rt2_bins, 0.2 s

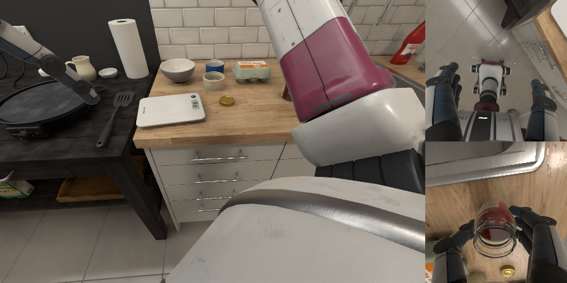R 360 -714 55, 0 0 -100, -67 75 0, 62, tips 0 -42 145, 23 31 146, 0 38 147, -23 32 146. L 458 -36 242, 0 0 -100, 0 -100 0, 126, tips 0 76 145, 23 -74 147, 0 -74 147, -23 -74 147. Camera 193 -61 362, 47 -54 -70, -75 -66 0

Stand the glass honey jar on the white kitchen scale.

0 128 128 128 128 128 128 159 128 129 128 128 127 128 128 127 128 128 127 128 128 128 128 128 128 128 0 128 128 128 128 128 128 128 128 128 128 128 128
